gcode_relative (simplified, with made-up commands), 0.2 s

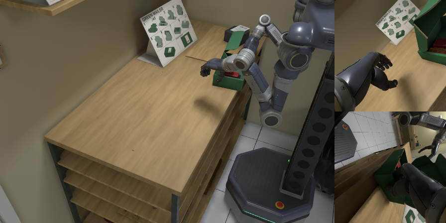R 341 -212 873, 48 13 -87, -27 96 0, 3, tips 15 37 124, 18 56 125, 4 55 125, -13 53 122, -27 52 109. L 395 182 974, 24 -10 -97, -88 40 -26, 46, tips 15 -16 124, 21 -77 125, 4 -77 125, -13 -78 122, -28 -80 109. Base. Camera 68 1361 1762, 33 -70 -64, -90 -43 0

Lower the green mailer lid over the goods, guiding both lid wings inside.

T1 G91 G1 X4.5 Y3.8 Z0.3 A0.0 B0.0 C0.0 S0.0
T2 G91 G1 X-0.3 Y2.7 Z0.5 A0.0 B0.0 C0.0 S46.0
